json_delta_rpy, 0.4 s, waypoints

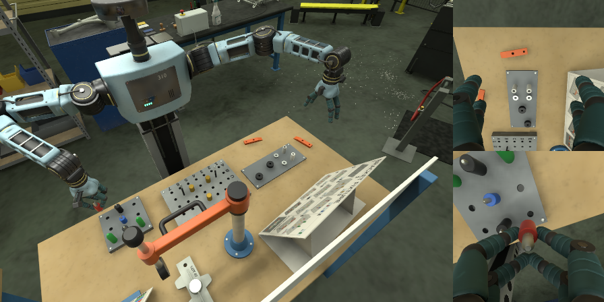R 288 -375 118, 1 0 -100, -34 -94 0, 15, tips 19 -16 130, 19 15 131, -19 6 127, -19 -5 127. L 495 549 251, 0 0 -100, 100 0 0, 112, tips 19 66 131, 19 -66 131, -19 -66 131, -19 66 131. Base. Camera 939 -170 862, -58 33 -74, 54 84 -5

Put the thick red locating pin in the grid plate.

{"right": {"position": {"x": 60.4, "y": 149.6, "z": 31.8}, "rotation": {"roll": 0.3, "pitch": 0.6, "yaw": -13.1}, "grip": 0.00, "thumb": {"thumb_x": 0.0, "thumb_y": 19.4, "thumb_z": -8.6}, "index": {"index_x": 0.0, "index_y": -30.8, "index_z": -17.0}, "middle": {"middle_x": 0.0, "middle_y": -19.9, "middle_z": -12.3}, "ring": {"ring_x": 0.0, "ring_y": 19.8, "ring_z": -12.8}}, "left": {"position": {"x": 0.8, "y": 0.0, "z": -0.1}}, "base": {"forward": -0.2, "left": 0.1, "turn_left": 0.0}}
